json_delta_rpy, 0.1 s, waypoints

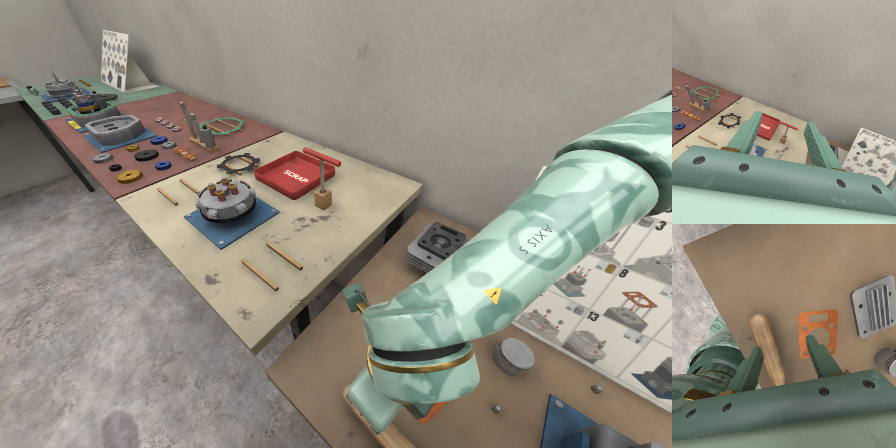R 341 -69 87, 11 -3 -99, 68 -72 10, 60. L 497 239 536, 88 -40 -26, -41 -91 0, 60. Base. Head 0 41. Camera 232 0 495, 74 0 -67, 0 -100 0

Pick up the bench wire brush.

{"right": {"position": {"x": -26.1, "y": 11.7, "z": -5.8}, "rotation": {"roll": 2.2, "pitch": 4.2, "yaw": 0.0}}, "left": {"position": {"x": -0.1, "y": -0.1, "z": 0.0}, "rotation": {"roll": -0.3, "pitch": 0.3, "yaw": -0.5}}, "base": {"forward": 0.0, "left": -0.2, "turn_left": 0.0}, "head": {"pan": -0.3, "tilt": 0.0}}
